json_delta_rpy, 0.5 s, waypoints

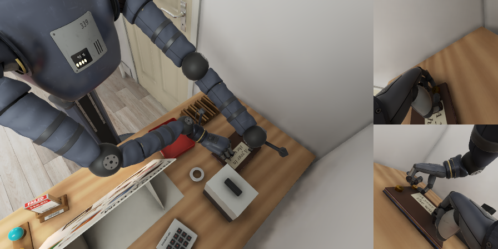R 571 122 21, 52 5 -85, 85 6 52, 0, tips 21 44 80, 17 51 125, 6 44 75, -10 40 66, -22 39 60. L 651 225 13, 0 0 -100, -10 -99 0, 9, tips 17 -30 106, 18 -63 107, 6 -43 74, -10 -40 66, -21 -40 59. Base. Camera 575 -278 743, -25 51 -82, 87 49 3

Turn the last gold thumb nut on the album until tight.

{"right": {"position": {"x": 0.6, "y": -4.0, "z": -17.4}, "rotation": {"roll": -0.9, "pitch": 1.4, "yaw": 0.1}, "thumb": {"thumb_x": -0.1, "thumb_y": 0.5, "thumb_z": -0.1}, "index": {"index_x": 1.0, "index_y": -5.4, "index_z": -2.1}, "middle": {"middle_x": 0.3, "middle_y": 0.0, "middle_z": -0.3}, "ring": {"ring_x": 0.0, "ring_y": -0.3, "ring_z": 0.0}, "little": {"little_x": 0.0, "little_y": 0.0, "little_z": -0.1}}, "left": {"position": {"x": 2.7, "y": 0.6, "z": -1.7}, "rotation": {"roll": 0.1, "pitch": 0.3, "yaw": -7.4}, "grip": 0.00, "thumb": {"thumb_x": 3.0, "thumb_y": -22.5, "thumb_z": -12.0}, "index": {"index_x": 5.1, "index_y": 23.0, "index_z": -12.9}, "middle": {"middle_x": 0.7, "middle_y": 0.0, "middle_z": -5.3}, "ring": {"ring_x": 0.0, "ring_y": 0.0, "ring_z": -5.0}, "little": {"little_x": 1.1, "little_y": -0.5, "little_z": -4.5}}}
